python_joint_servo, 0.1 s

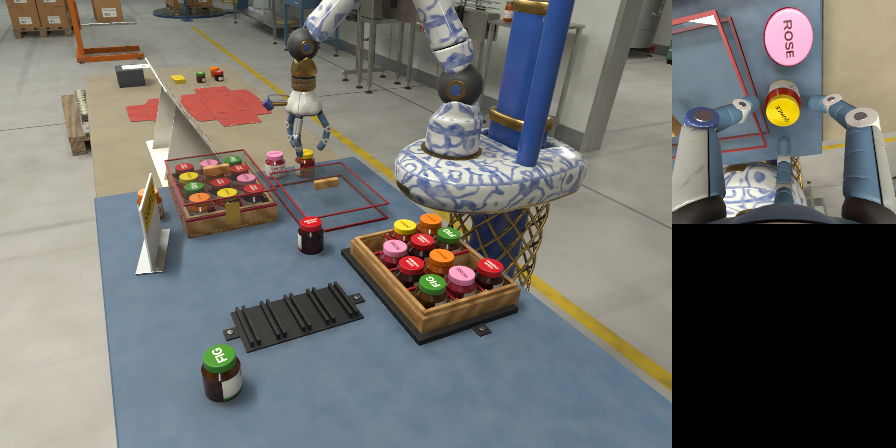R joints 48 22 32 118 -16 45 125, 425 -138 80, -1 0 -100, -65 -76 0, 64, tips 0 -40 147, 35 20 147, -35 20 147. Torso joints 515. Base. Camera 879 1001 545, -38 -78 -49, -90 43 2
arm.servo_j([0.845, 0.379, 0.567, 2.060, -0.287, 0.783, 2.179])
arm.gripper.move(0.064)
arm.move_thumb(0.000, -0.040, 0.147)
arm.move_index(0.035, 0.020, 0.147)
arm.move_middle(-0.035, 0.020, 0.147)
torso.move(0.515)
base.move(0.000, 0.000, 0.000)

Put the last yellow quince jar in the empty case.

arm.servo_j([0.827, 0.403, 0.549, 2.076, -0.308, 0.745, 2.199])
arm.gripper.move(0.055)
arm.move_thumb(0.000, -0.034, 0.145)
arm.move_index(0.027, 0.016, 0.145)
arm.move_middle(-0.027, 0.016, 0.145)
